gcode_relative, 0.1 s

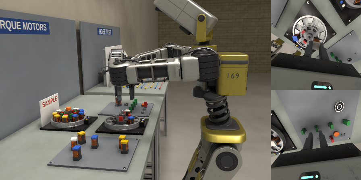R 417 -291 78, 0 0 -100, 3 -100 0, 21. L 436 -56 132, -1 0 -100, 54 -84 -1, 22. Base. Camera 116 1102 422, 19 -96 -21, -98 -19 -2

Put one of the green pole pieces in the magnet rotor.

T1 G91 G1 X-0.2 Y-17.5 Z-3.0
T2 G91 G1 X3.6 Y-11.2 Z-6.3 A0.0 B0.0 C0.0 S0.0
